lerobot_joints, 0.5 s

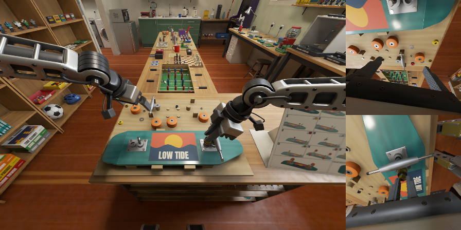R joints 102 55 -114 122 -82 55 155, 369 -135 109, 2 37 -93, -100 6 0, 16. L joints 121 44 -126 117 -101 52 -121, 479 151 170, 45 -15 -88, 31 95 0, 110. Torso joints 453. Base. Head 0 45. Camera 121 0 469, 71 0 -71, 0 -100 0
{"right_j1.pos": 102.2, "right_j2.pos": 55.2, "right_j3.pos": -113.5, "right_j4.pos": 122.2, "right_j5.pos": -82.0, "right_j6.pos": 55.0, "right_j7.pos": 155.4, "right_grip.pos": 14, "left_j1.pos": 120.7, "left_j2.pos": 43.7, "left_j3.pos": -125.5, "left_j4.pos": 117.3, "left_j5.pos": -101.1, "left_j6.pos": 51.7, "left_j7.pos": -121.4, "left_grip.pos": 100, "t1.pos": 453.4, "forward.pos": 0.0, "left.pos": 0.0, "turn_left.pos": 0.0, "pan.pos": -0.1, "tilt.pos": 45.0}

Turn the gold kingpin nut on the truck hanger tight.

{"right_j1.pos": 103.9, "right_j2.pos": 55.5, "right_j3.pos": -115.1, "right_j4.pos": 124.0, "right_j5.pos": -84.7, "right_j6.pos": 53.6, "right_j7.pos": 163.3, "right_grip.pos": 24, "left_j1.pos": 120.7, "left_j2.pos": 43.7, "left_j3.pos": -125.5, "left_j4.pos": 117.3, "left_j5.pos": -101.1, "left_j6.pos": 51.7, "left_j7.pos": -121.4, "left_grip.pos": 100, "t1.pos": 453.4, "forward.pos": 0.2, "left.pos": 0.1, "turn_left.pos": 0.0, "pan.pos": -0.2, "tilt.pos": 44.9}
